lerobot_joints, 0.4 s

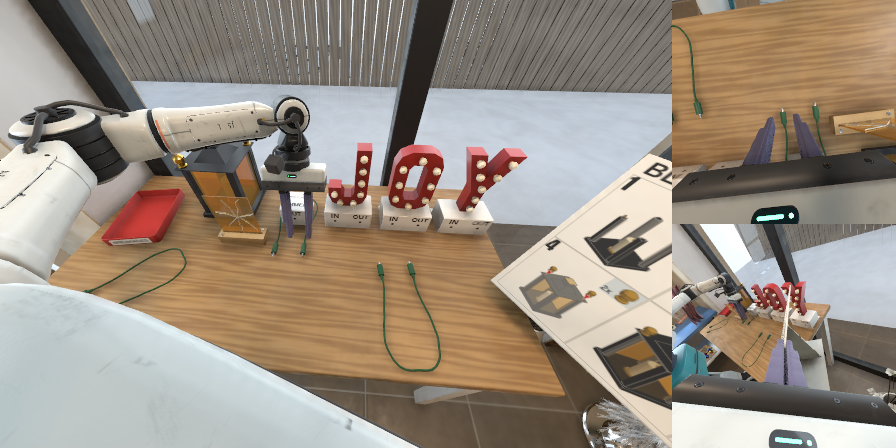R joints 87 84 -70 71 -37 91 -38, 461 -434 301, 33 80 -50, 65 -58 -49, 3. L joints 86 48 -90 92 -79 95 63, 438 240 73, -25 -8 -97, -31 95 0, 34. Torso joints 285. Base. Head 21 48. Camera 143 29 492, 62 24 -74, 37 -93 0
{"right_j1.pos": 86.7, "right_j2.pos": 84.4, "right_j3.pos": -70.4, "right_j4.pos": 70.6, "right_j5.pos": -36.7, "right_j6.pos": 90.9, "right_j7.pos": -38.3, "right_grip.pos": 2, "left_j1.pos": 86.3, "left_j2.pos": 47.5, "left_j3.pos": -89.6, "left_j4.pos": 92.0, "left_j5.pos": -79.3, "left_j6.pos": 94.7, "left_j7.pos": 62.7, "left_grip.pos": 27, "t1.pos": 285.0, "forward.pos": 0.0, "left.pos": 0.0, "turn_left.pos": 0.0, "pan.pos": 21.5, "tilt.pos": 48.1}

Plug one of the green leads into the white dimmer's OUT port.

{"right_j1.pos": 86.1, "right_j2.pos": 89.1, "right_j3.pos": -68.7, "right_j4.pos": 65.8, "right_j5.pos": -39.2, "right_j6.pos": 87.9, "right_j7.pos": -35.7, "right_grip.pos": 0, "left_j1.pos": 86.7, "left_j2.pos": 47.6, "left_j3.pos": -89.5, "left_j4.pos": 92.1, "left_j5.pos": -79.1, "left_j6.pos": 95.0, "left_j7.pos": 62.8, "left_grip.pos": 27, "t1.pos": 281.7, "forward.pos": -0.2, "left.pos": 0.0, "turn_left.pos": 0.0, "pan.pos": 21.5, "tilt.pos": 48.1}
